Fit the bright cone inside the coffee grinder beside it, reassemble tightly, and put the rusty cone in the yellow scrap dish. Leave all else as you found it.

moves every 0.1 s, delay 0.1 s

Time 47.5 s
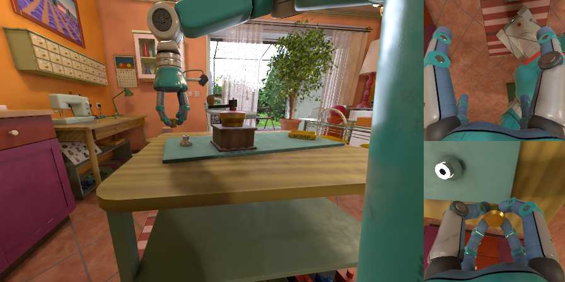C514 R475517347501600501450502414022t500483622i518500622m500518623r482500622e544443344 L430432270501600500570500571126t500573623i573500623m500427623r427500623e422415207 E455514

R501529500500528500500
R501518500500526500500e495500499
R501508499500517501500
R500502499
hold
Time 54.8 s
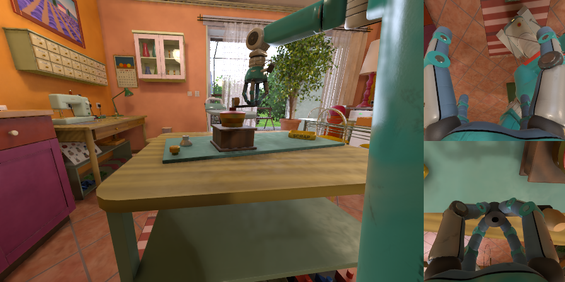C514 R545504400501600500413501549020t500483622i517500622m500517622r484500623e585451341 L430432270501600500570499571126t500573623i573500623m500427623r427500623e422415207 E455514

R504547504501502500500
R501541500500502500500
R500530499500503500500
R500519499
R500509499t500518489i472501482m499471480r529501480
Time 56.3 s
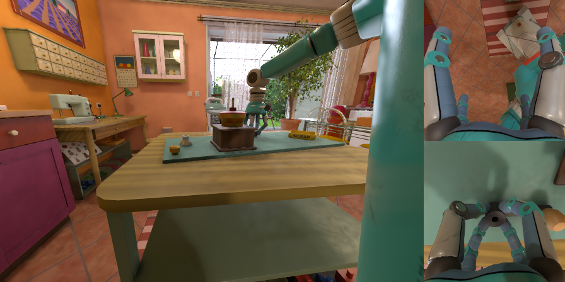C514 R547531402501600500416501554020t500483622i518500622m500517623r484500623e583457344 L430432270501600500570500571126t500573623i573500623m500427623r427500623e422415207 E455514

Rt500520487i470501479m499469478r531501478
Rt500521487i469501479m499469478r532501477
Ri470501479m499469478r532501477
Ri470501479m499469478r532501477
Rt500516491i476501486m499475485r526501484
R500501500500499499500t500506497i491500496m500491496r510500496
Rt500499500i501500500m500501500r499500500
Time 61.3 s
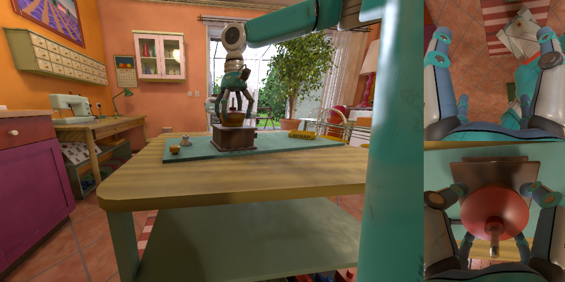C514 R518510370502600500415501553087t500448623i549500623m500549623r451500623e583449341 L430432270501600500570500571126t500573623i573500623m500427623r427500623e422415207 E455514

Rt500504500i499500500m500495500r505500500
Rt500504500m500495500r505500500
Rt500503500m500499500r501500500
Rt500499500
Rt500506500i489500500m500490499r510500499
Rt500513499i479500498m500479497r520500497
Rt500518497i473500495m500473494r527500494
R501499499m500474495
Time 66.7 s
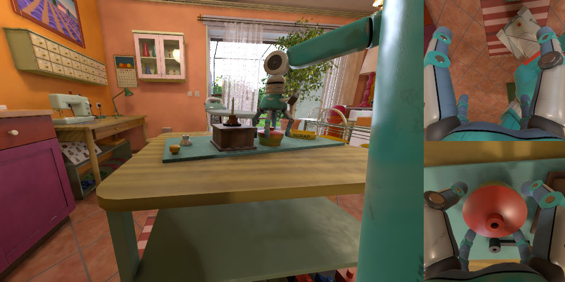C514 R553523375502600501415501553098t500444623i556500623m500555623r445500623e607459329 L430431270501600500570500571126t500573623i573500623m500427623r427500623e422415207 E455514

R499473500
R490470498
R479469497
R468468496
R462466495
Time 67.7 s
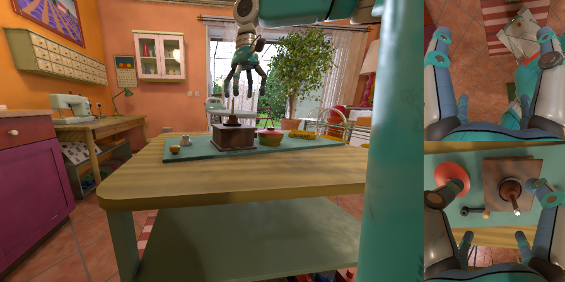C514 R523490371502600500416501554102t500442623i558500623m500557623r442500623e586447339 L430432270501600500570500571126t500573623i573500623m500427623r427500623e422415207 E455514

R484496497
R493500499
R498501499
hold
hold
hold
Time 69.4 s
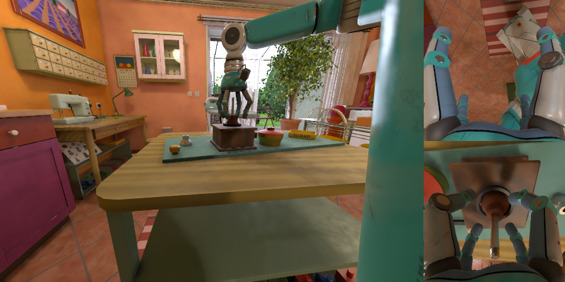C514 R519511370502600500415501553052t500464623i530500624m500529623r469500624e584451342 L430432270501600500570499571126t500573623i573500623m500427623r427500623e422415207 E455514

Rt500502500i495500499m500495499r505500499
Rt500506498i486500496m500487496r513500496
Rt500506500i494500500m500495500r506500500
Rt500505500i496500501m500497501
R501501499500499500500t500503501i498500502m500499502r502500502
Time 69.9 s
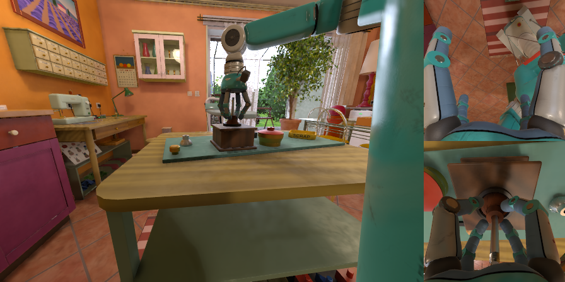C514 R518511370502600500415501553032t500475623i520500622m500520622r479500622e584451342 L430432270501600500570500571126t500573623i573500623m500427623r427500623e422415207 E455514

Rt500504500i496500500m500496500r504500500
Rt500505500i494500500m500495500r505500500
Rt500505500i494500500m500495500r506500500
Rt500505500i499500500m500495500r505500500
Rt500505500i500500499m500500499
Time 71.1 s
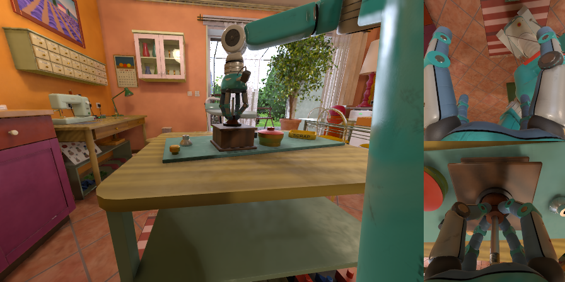C514 R519511370502600500415501553016t500486622i516500623m500515623r486500623e584451342 L430432270501600500570500571126t500573623i573500623m500427623r427500623e422415207 E455514

R500494499t500516490i473500483m500473483r526500483
R501493499t500518489i470500480m500470480r529500480
R501494499t500520487i468500477m500468477r532500477
R500495499t500521486i467500475m500467475r533500475
R500496500
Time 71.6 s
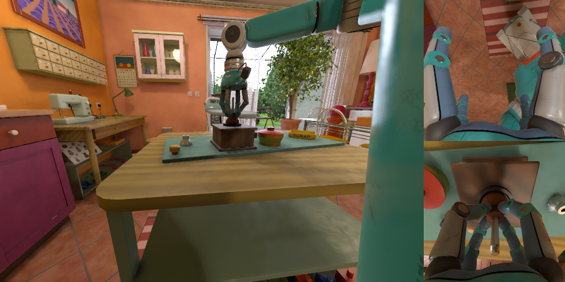C514 R519508370502600500415501553016t500486622i516500623m500515623r486500623e584451341 L430431270501600500570500571126t500573623i573500623m500427623r427500623e422415207 E455514

hold
hold
hold
R500497499
R500495499
R501493499
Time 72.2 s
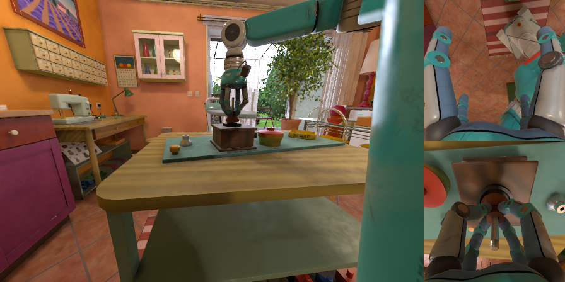C514 R518507370502600500415501553016t500486622i516500623m500515623r486500623e584450341 L430432270501600500570500571126t500573623i573500623m500427623r427500623e422415207 E455514

R501492499
R500492499e500494497
R500492499
R500492499
R501492499
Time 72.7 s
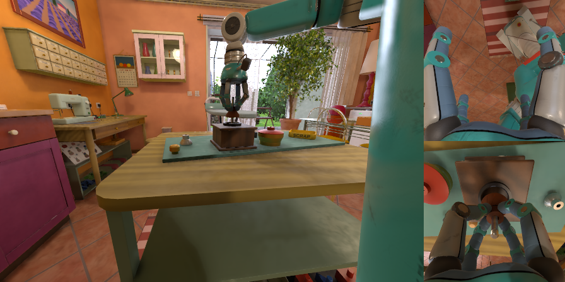C514 R518503370502600500415501553016t500486622i516500623m500515623r486500623e584448341 L430431270501600500570500571126t500573623i573500623m500427623r427500623e422414207 E455514

R501490499
R500490499
R500492499
R500492499
R500492499
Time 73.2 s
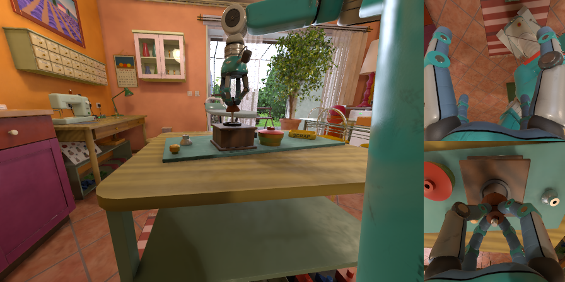C514 R518499370502600500415501553016t500486622i516500623m500515623r486500623e583448340 L430431270501600500570500571126t500573623i573500623m500427623r427500623e422414207 E455514

R500492499i467501475r533501475
R501492499i467501475r533501475
R501492499i467501476r533501475
R500492499i467501476r533501475
R500492499i467501475r533501475
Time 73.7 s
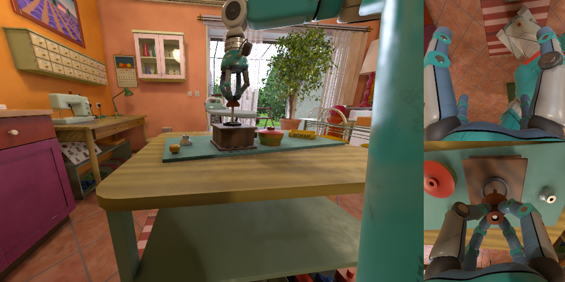C514 R518495370502600500415501553016t500486622i516500623m500515623r486500623e583447340 L430431270501600500570500571126t500573623i573500623m500427623r427500623e422414207 E455514

R501492499i467501475r533501475
R501492499i467501475r533501475
R500492499i467501476r533501475
R500492499i467501476r533501475
R501492499i467501475r533501475
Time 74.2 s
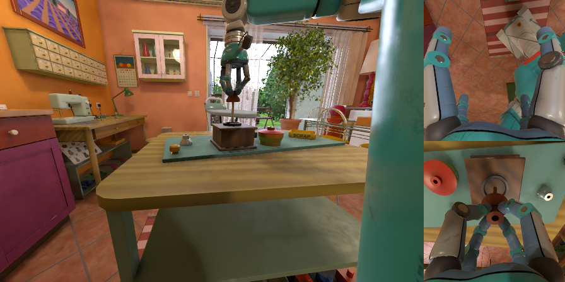C514 R518491370502600500415501553016t500486622i516500623m500515623r486500623e583446340 L430431270501600500570500571126t500573623i573500623m500427623r427500623e422414207 E455514

R501492498i467502475r533502475
R500492498i467502476r533502475
R500492499i467502476r533502475
R500492499i467502476r533502475
R501494499i467502475r533502475
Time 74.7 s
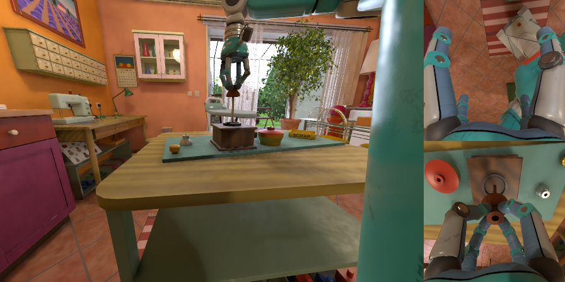C514 R518487370502600500415501553016t500486622i516500623m500515623r486500623e582445340 L430431270501600500570500571126t500573623i573500623m500427623r427500623e422414207 E455514

Ri467502475r533502475
Ri467502476r533502475
Ri467502476r533502475
Ri467502476r533502475
R501500500i467502476r533502475
R502495500i467502476r533502475
R506490501i467502476r533502475
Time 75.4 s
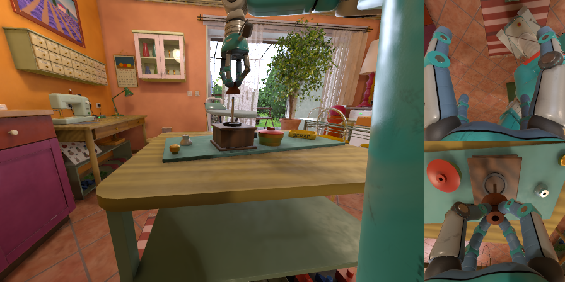C514 R518485370502600500415501553016t500486622i516500623m500515623r486500623e582445340 L430431270501600500570500571126t500573623i573500623m500427623r427500623e422414207 E455514

R519491506i467502476r533502475
R533497513i467502476r533502475
R544506517i467502476r533502475
R548514519i467502476r533502475
R549519519501500500500i467502476r533502475
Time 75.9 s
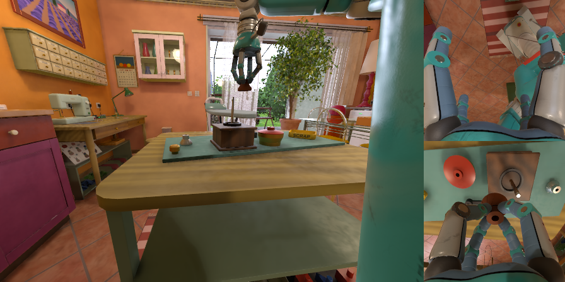C514 R533484377502600500415501553016t500486622i516500623m500515623r486500623e592450337 L430431270501600500570500571126t500573623i573500623m500427623r427500623e422414207 E455514

R549520519i467502476r533502475
R549521519i467502476r533502475
R548521520i467502476r533502475
R548521520i467502476r533502475
R549521519i467502476r533502475
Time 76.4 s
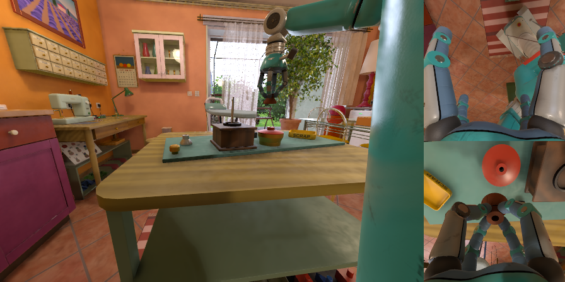C514 R559495388502600500415501553016t500486622i516500623m500515623r486500623e603456331 L430431270501600500570499571126t500573623i573500623m500427623r427500623e422414207 E455514

R548520519i467502476r533502475
R548520519i467502476r533502475
R548521519i467503476r533502475
R547522519501501500500i467503476r533503475
R543522518i467503476r533503475
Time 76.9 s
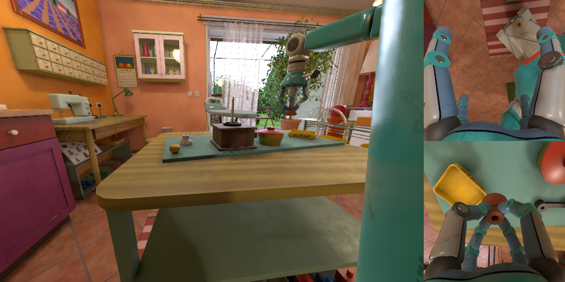C514 R585506398502600500415501553016t500486622i516500623m500515623r486500623e605458330 L430431270501600500570499571126t500573623i573500623m500427623r427500623e422414207 E455514

R538521515i467503476r533503475
R526517510i467503476r533503475
R515512506i467503476r533503475
R506507502i467503476r533503475
R502503500i467503476r533503475
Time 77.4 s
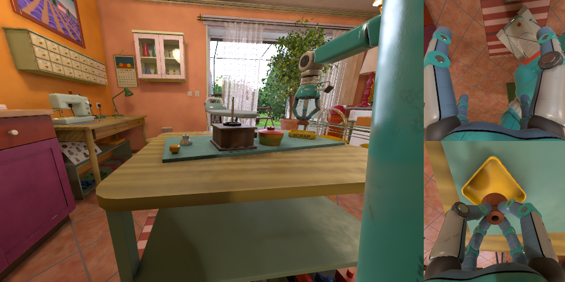C514 R600515405502600501415501553016t500486622i516500623m500515623r486500623e603459332 L430431270501600500570500571126t500573623i573500623m500427623r427500623e422414207 E455514

Ri467503476r533503475
Ri467503476r533503475
Ri467503476r533503475
R499504498i467503476r533503475
R499509496i467503476r533503475
R499516495i467503476r533503475
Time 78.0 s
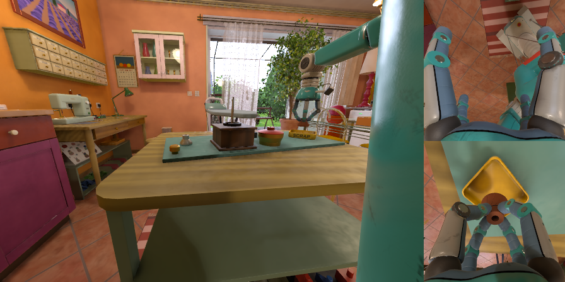C514 R599517404502600501416501553016t500486622i516500623m500515623r486500623e604459332 L430431270501600500570500571126t500573623i573500623m500427623r427500623e422414207 E455514

R499522496i467503476r533503475
R500521498i467503476r533503475
R500517499i467503476r533503475
R500511499i467503476r533503475
R500507499i467503476r533503475
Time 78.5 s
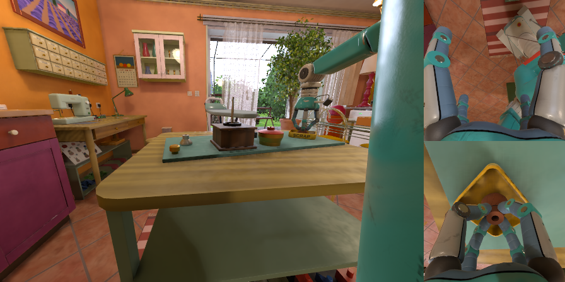C514 R599526403502600501415501553016t500486622i516500623m500515623r486500623e604459332 L430431270501600500570500571126t500573623i573500623m500427623r427500623e422414207 E455514

Ri467503476r533503475
Ri467503476r533503475
Ri467503476r533503475
Ri467503476r533503475
R501502500t500516491i473502484m500473483r526502483
R501501500t500506497i490501495m500490495r510501495
R500501500500499500500t500499500i501500500m500501500r499500500
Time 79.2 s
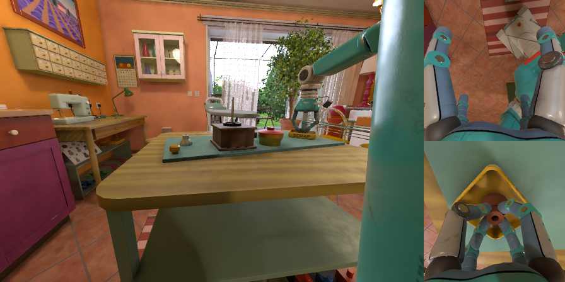C514 R599527403502600501415501553016t500485622i516500623m500515623r486500623e603460332 L430431270501600500570499571126t500573623i573500623m500427623r427500623e422415207 E455514

R500500500t500498500i502500500m500502500r498500500
R500499500t500497500i503500500m500503500r497500500
R501494500t500496500i503500500m500503500r497500500
R500487499t500488500i512500499m500512499r487500499
R495475498i511500500m500512500r487500500
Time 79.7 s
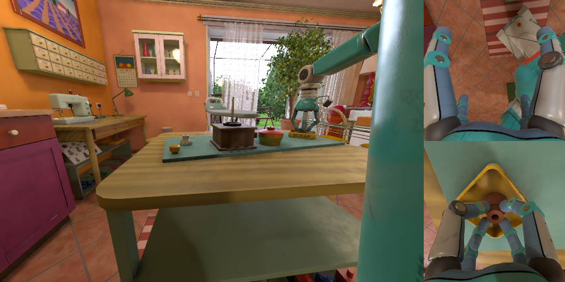C514 R599525403502600501415501553025t500480623i520500623m500519623r482500623e604459331 L430431270501600500570500571126t500573623i573500623m500427623r427500623e422414207 E455514

R488466496
R475464493t500497500i504500500
R463469490
R455477488
R451483487
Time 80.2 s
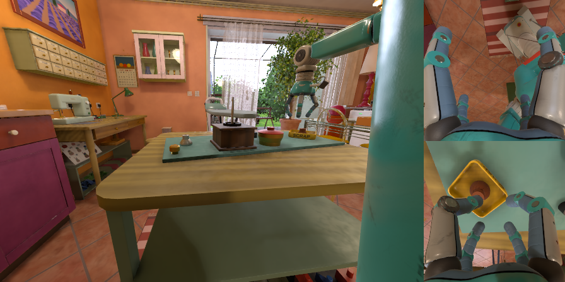C514 R586508400502600501415501553046t500471623i530500623m500530623r470500623e605457330 L430431270501600500570500571126t500573623i573500623m500427623r427500623e422414207 E455514

R449486486t500499500
R449487486
R449488486499500501500
R449488486
R449488486
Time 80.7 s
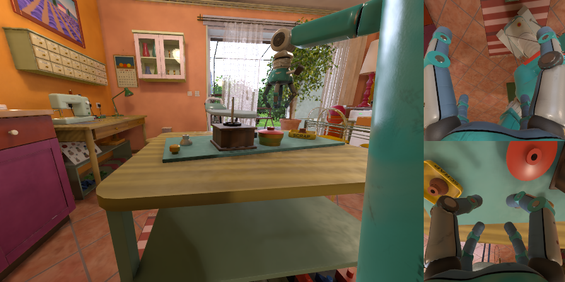C514 R559500392501600501415501553047t500470623i530500623m500530623r470500623e599455334 L430431270501600500570500571126t500573623i573500623m500427623r427500623e422414207 E455514

R449487486
R449487486500500500500e474489513
R450488486e471487513
R450487486e470488512
R450488486e467489512
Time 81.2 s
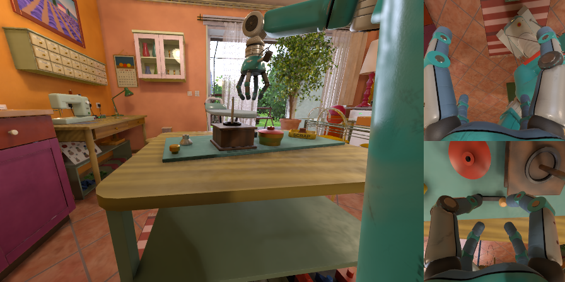C514 R532493385502600501415501553047t500470623i530500623m500530623r470500623e585450341 L430431270501600500570500571126t500573623i573500623m500427623r427500623e422414207 E455514

R449488487e464489511
R449488487e462489509
R450488486e460489507
R450488486e458489505
R449492486
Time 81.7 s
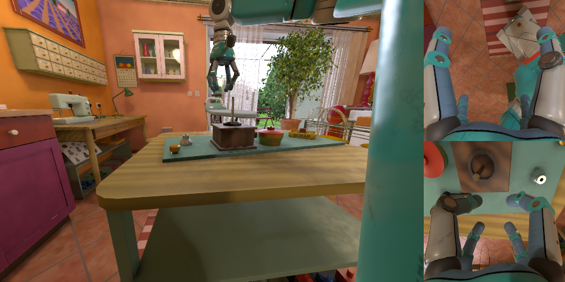C514 R504486378502600501415501553047t500470623i530500623m500530623r470500623e565445345 L430431270501600500570500571126t500573623i573500623m500427623r427500623e422414207 E455514

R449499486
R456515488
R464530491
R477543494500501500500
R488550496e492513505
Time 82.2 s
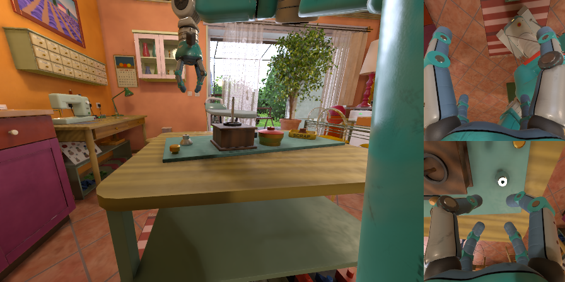C514 R481493371502600501415501553047t500470623i530500623m500530623r470500623e547448347 L430431270501600500570500571126t500573623i573500623m500427623r427500623e422414207 E455514

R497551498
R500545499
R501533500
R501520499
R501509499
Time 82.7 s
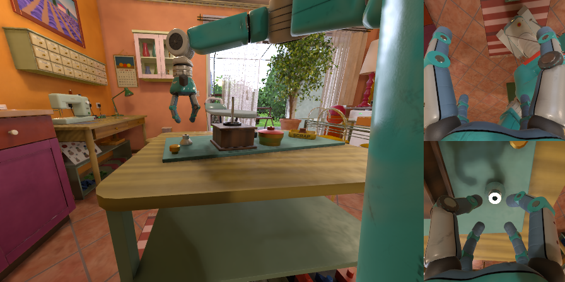C514 R479515371502600501416501554047t500470623i530500623m500530623r470500623e547455349 L430431270501600500570500571126t500573623i573500623m500427623r427500623e422414207 E455514

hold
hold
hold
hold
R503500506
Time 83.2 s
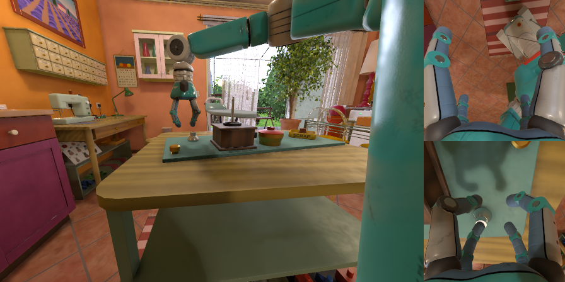C514 R479516371502600501416501554047t500470623i530500623m500530623r470500623e547455349 L430431270501600500570500571126t500573623i573500623m500427623r427500623e422414207 E455514

R505500514
R508501525
R509501531
R508501528
R506500519e496501500
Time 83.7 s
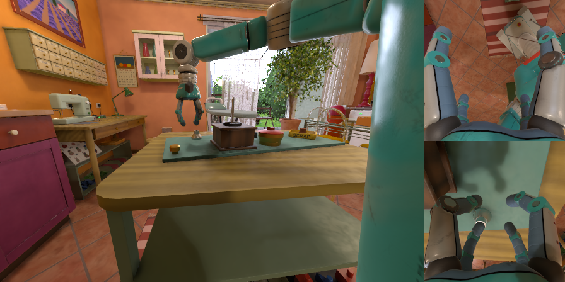C514 R482517382502600501416501554047t500470623i530500623m500530623r470500623e546458350 L430431270501600500570500571126t500573623i573500623m500427623r427500623e422414207 E455514

R503500509e496497499
hold
hold
hold
R502500502
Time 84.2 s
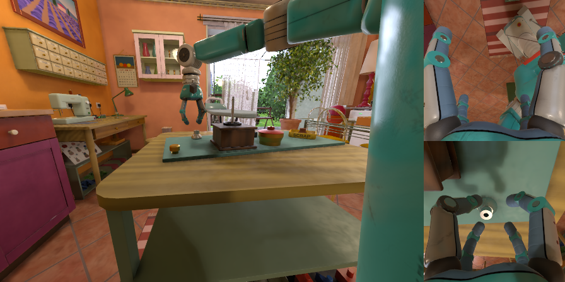C514 R483516386502600501416501554047t500470623i530500623m500530623r470500623e545457350 L430431270501600500570500571126t500573623i573500623m500427623r427500623e422414207 E455514

R503500507
R505501513
R506501517
R506501515
R504501509
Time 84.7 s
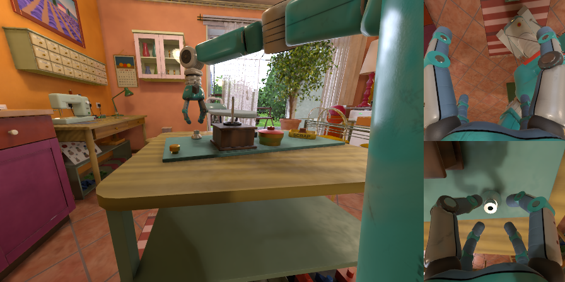C514 R485516392502600501416501554047t500470623i530500623m500530623r470500623e543459350 L430431270501600500570500571126t500573623i573500623m500427623r427500623e422414207 E455514

R502500504
R501500501
hold
hold
R501506499t500504500i495500500m500495500r505500500
